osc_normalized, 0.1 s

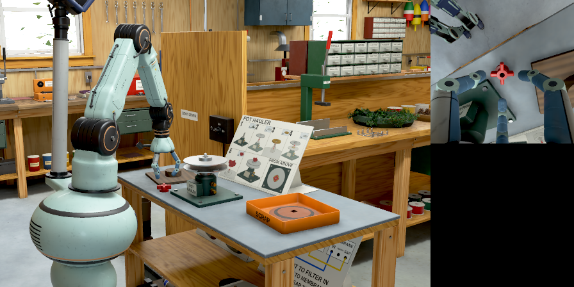R 349 225 76, 0 0 -100, 86 51 0, 65, tips 0 -41 146, 35 20 146, -35 21 146. Base. Camera -618 -1592 615, 55 81 -20, 83 -56 -1

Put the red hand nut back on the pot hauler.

[0.000, 0.000, -0.067, 0.004, -0.002, 0.004, 0.08, 0.000, -0.012, -0.001, 0.010, 0.010, -0.001, 0.000, 0.000, 0.000, 0.000, 0.000, 0.000]
